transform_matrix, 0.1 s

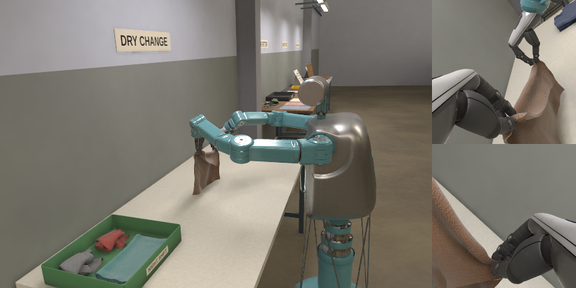R 673 -160 1017, 21 0 -98, 98 0 21, 0, tips 14 36 125, 22 51 126, 6 51 126. L 674 50 1068, 12 -21 -97, -49 84 -24, 2, tips 12 -37 125, 22 -52 126, 4 -56 125. Base. Camera 9 1553 1539, 34 -90 -26, -94 -34 -5
right matrix: 0.004 0.978 0.210 0.673 1.000 -0.004 0.001 -0.160 0.002 0.210 -0.978 1.017; gripper: 0.000; thumb: 0.014 0.036 0.125; index: 0.022 0.051 0.126; middle: 0.006 0.051 0.126
left matrix: -0.860 -0.495 0.124 0.674 -0.510 0.835 -0.207 0.050 -0.001 -0.241 -0.971 1.068; gripper: 0.002; thumb: 0.012 -0.037 0.125; index: 0.022 -0.052 0.126; middle: 0.004 -0.056 0.125
base: 0.000 0.000 0.000

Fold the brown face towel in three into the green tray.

right matrix: 0.005 0.982 0.191 0.655 1.000 -0.006 0.004 -0.160 0.005 0.190 -0.982 1.003; thumb: 0.019 0.066 0.111; index: 0.019 0.031 0.116; middle: 0.005 0.042 0.120
left matrix: -0.874 -0.472 0.117 0.654 -0.486 0.850 -0.203 0.050 -0.004 -0.235 -0.972 1.056; gripper: 0.000; thumb: 0.019 -0.068 0.110; index: 0.019 -0.029 0.115; middle: 0.005 -0.049 0.121
